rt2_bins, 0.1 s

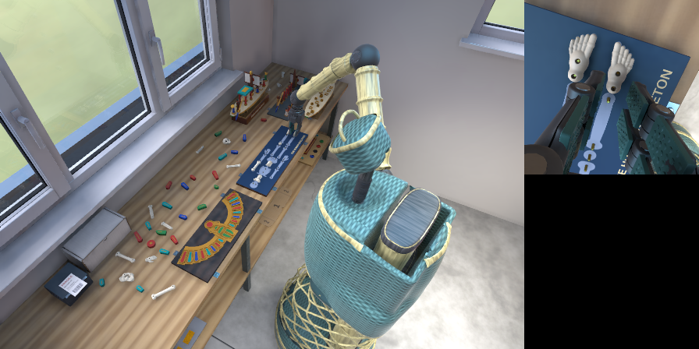R 683 -525 51, 1 0 -100, -98 -22 -1, 25. Base. Camera -178 785 1348, 44 -52 -73, -76 -65 1

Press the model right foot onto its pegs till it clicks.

0 128 128 128 128 128 128 199 128 128 128
